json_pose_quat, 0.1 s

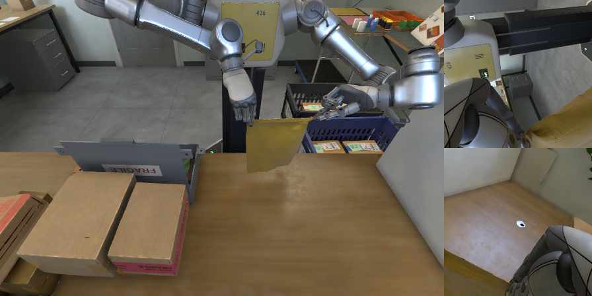R 559 -12 278, -3 17 -98, 98 19 0, 0, tips 17 43 136, 18 57 136, 7 49 68, -11 47 60. L 530 201 278, 21 -84 -50, 97 25 -1, 0, tips 18 -45 135, 18 -56 136, 7 -48 68, -11 -46 60. Base. Camera 1099 -71 682, -72 -3 -69, -3 100 -1
{"right": {"position": [0.559, -0.012, 0.278], "rotation": [0.067, -0.634, -0.768, -0.055], "gripper": 0.000, "thumb": [0.017, 0.043, 0.136], "index": [0.018, 0.057, 0.136], "middle": [0.007, 0.049, 0.068], "ring": [-0.011, 0.047, 0.060]}, "left": {"position": [0.530, 0.201, 0.278], "rotation": [0.394, 0.529, 0.686, -0.307], "gripper": 0.000, "thumb": [0.018, -0.045, 0.135], "index": [0.018, -0.056, 0.136], "middle": [0.007, -0.048, 0.068], "ring": [-0.011, -0.046, 0.060]}, "base": [0.000, 0.000, 0.000]}

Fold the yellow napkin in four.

{"right": {"position": [0.559, -0.015, 0.277], "thumb": [0.020, 0.067, 0.128], "index": [0.022, 0.036, 0.127], "middle": [0.007, 0.048, 0.067]}, "left": {"position": [0.530, 0.202, 0.278], "rotation": [0.393, 0.530, 0.686, -0.307], "thumb": [0.019, -0.063, 0.128], "index": [0.021, -0.039, 0.129], "ring": [-0.011, -0.045, 0.061]}}
